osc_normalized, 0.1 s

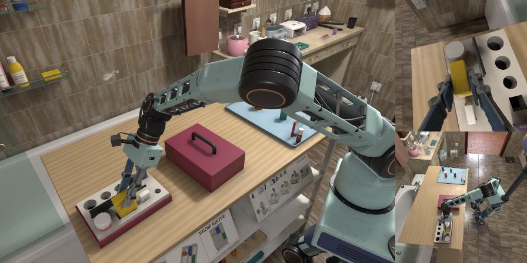R 589 297 98, 15 52 -84, 96 -29 -1, 27. Base. Camera 126 610 706, 44 -67 -60, -85 -53 -3

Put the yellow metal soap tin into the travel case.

[0.002, 0.007, 0.000, 0.000, 0.000, 0.000, 0.73, 0.000, 0.000, 0.000]
